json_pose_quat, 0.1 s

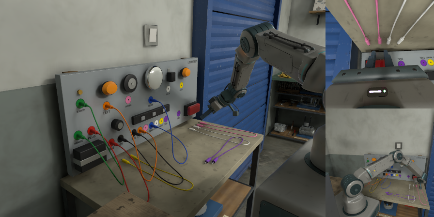R 703 -347 62, 68 19 -71, -27 96 0, 23. Base. Camera 8 620 453, 69 -67 -29, -69 -72 0
{"arm": {"position": [0.703, -0.347, 0.062], "rotation": [0.377, -0.125, 0.916, 0.054], "gripper": 0.023}, "base": [0.000, 0.000, 0.000]}

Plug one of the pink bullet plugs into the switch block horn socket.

{"arm": {"position": [0.712, -0.342, 0.032], "rotation": [0.379, -0.123, 0.916, 0.049]}}
